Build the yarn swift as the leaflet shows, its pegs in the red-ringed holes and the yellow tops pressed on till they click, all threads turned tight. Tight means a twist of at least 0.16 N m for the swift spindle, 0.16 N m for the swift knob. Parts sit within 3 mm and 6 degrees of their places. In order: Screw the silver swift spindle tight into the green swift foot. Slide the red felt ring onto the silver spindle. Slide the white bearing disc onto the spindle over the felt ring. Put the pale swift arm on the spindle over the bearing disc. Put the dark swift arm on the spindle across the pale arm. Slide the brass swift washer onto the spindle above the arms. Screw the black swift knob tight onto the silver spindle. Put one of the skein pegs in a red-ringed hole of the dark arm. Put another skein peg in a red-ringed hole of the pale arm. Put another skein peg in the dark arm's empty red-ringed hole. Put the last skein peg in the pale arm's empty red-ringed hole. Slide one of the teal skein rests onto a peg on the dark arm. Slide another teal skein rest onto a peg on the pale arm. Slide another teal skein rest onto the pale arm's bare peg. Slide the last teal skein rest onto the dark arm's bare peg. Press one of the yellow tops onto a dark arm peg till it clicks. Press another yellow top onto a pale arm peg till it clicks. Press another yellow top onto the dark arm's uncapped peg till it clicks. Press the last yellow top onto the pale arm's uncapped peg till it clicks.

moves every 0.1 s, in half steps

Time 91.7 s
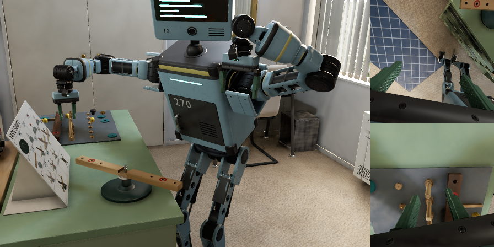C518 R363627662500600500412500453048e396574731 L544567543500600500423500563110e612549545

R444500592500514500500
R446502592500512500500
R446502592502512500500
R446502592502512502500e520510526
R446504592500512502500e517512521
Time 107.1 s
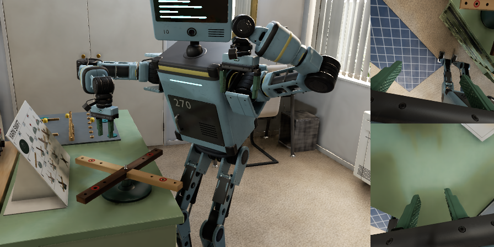C518 R417631616500600499413500549045e385572683 L544567543500600500423499563110e612549544

R459506598
R458506600
R460506601
R462506601
R462506601
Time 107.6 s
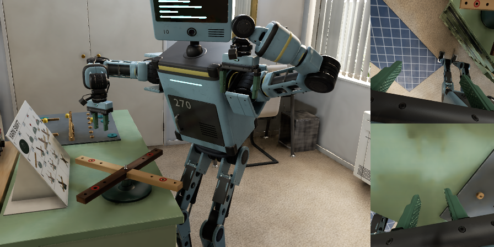C518 R407632640500600500413501549045e389575715 L544567543500600500423499563110e612549544

R464506601
R466506604
R468506604
R470506602e573508596
R472506603e580512587
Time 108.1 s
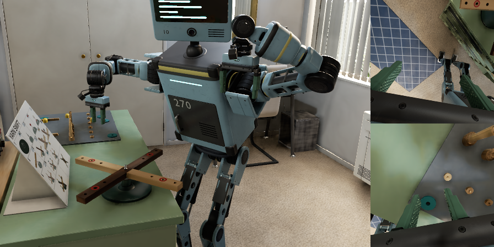C518 R398634670501600500413501549045e406576744 L544567543500600500423500563110e612549544

R472506603e586512580
R474506605e588506568
R476506605e589502562
R478506606502500502500e590504554
R478506606e582502541
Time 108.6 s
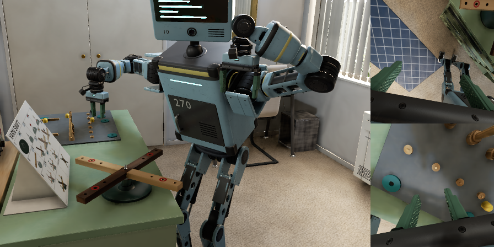C518 R392636699500600500413500549045e430578763 L544567543500600500423500563110e612549544

R480506606e576502531
R480504606e573500527
R484506607e567498522
R486506607e560496516
R486506607e549500510
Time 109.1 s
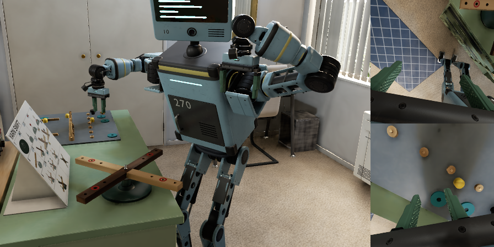C518 R387637725500600499413500549045e450578770 L544567543500600500423500563110e612549544

R488506607e543502507
R490506606e539498507
R492506608502500500500e528500503
R492506608e522502502
R492506606e516500503
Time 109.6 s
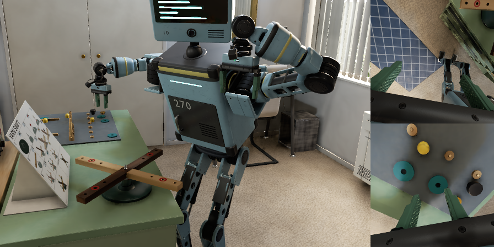C518 R385639756500600500413500549045e459579771 L544567543500600500423500563110e612550544

R495504601e510500502
R497506591e504502501
R498510569e498504500
R500512549e498504500
R500518526e498508500
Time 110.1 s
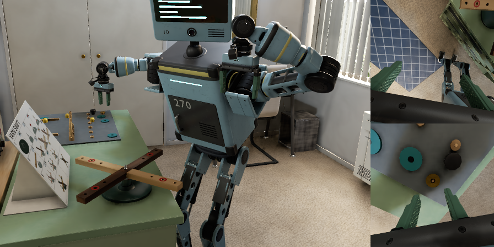C518 R384641776500600500413500548045e461579771 L544567543500600500423500563110e612549544

R498518510
R498512502
R500506500
hold
hold
R495510493
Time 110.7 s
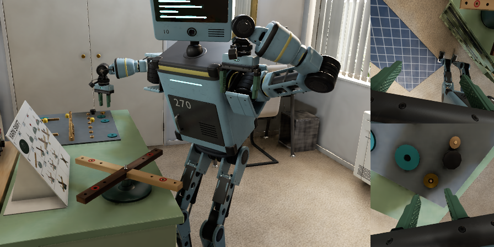C518 R384643776500600500413500549045e460580771 L544567543500600500423500563110e612549544

R490520486
R487530480
R487534480
R492528486
R497520495500500500475
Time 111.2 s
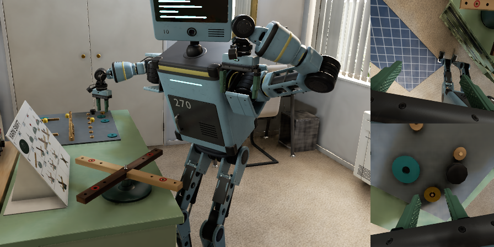C518 R381651772500600500413500549045e457582771 L544567543500600500423500563110e612549544

R500512500
hold
hold
hold
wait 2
R500486500e500502500
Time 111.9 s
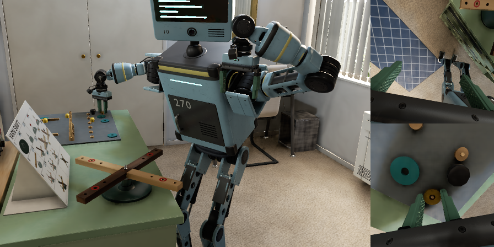C518 R381652772500600500413500548031e457583771 L544567543500600500423500563110e612549544

R500470498e504496501
R500458490e506490501
R500456476
R503468450
R503484425
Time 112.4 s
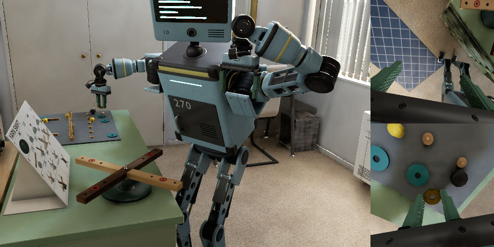C518 R381643766500600500413499548031e458580771 L544567543500600500423500563110e612549544

R504492405e488500498
R506492393e480504497
R507492390e474502496
R508492392e468498495
R511492390e465498494
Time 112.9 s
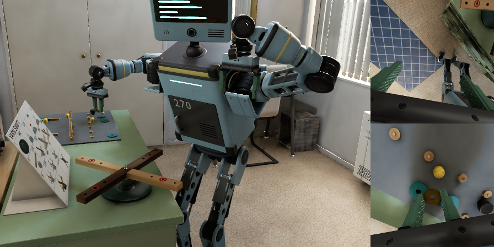C518 R383640736500600501413499549031e453580770 L544567543500600500423500563110e612549544

R513492391e457500491
R515492391e449500487
R515490391e440498482
R517490391498500500500e435498477
R519492392e428502469
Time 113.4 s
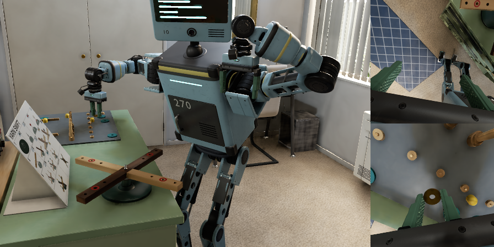C518 R387638707500600500413500549031e438579766 L544567543500600500423500563110e612549544

R518492394e425500465
R521492392e418498456
R523490392 Le502498502
R525490393
R526490395
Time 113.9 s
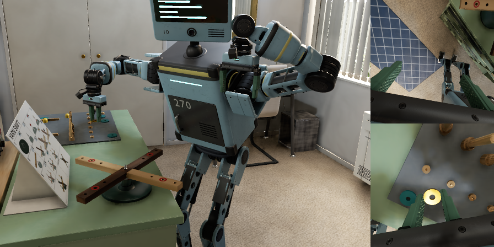C518 R392636681500600500413499549031e416578754 L544567543500600500423500563110e612549545

R530492394
R530490394
R530492394498500500500
R532492396
R534490396e442486391
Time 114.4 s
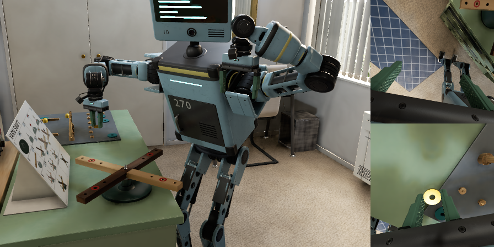C518 R401633650500600500413500549031e395576729 L544567543500600500423500563110e612549545

R536490395e450482388
R536490395e459482381
R540492399
R542490400
R542486398
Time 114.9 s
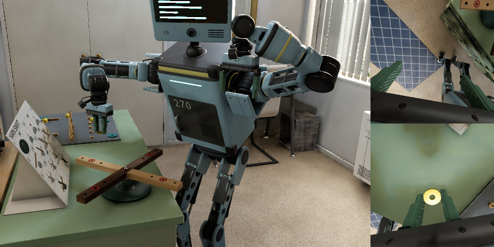C518 R411631622500600500413499549031e385572697 L544567543500600500423500563110e612549544

R544492400
R546492400e507488390
R546492400e514488393
R547492403e525490391
R549492403e530494398
